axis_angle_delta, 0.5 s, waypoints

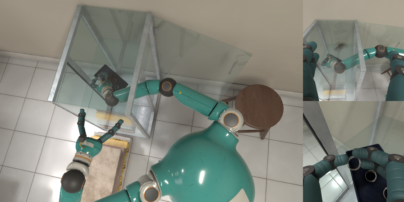R 776 160 59, 89 -1 -45, -1 -100 0, 12, tips 0 -16 130, 12 6 130, -12 18 131. L 407 218 469, 63 -70 -32, -75 -66 -2, 126, tips 0 75 145, 12 -74 147, -12 -74 147. Camera 118 99 1292, 27 -8 -96, -56 -82 -9

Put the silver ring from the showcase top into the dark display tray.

right position: 1.4 -1.5 0.4; rotation: 0.19 -0.17 -0.97 3.7; gripper: 0.0; thumb: 0.0 0.4 -0.1; index: 0.0 0.0 0.0; middle: 0.0 -0.4 -0.2
left position: 0.0 0.0 -0.1
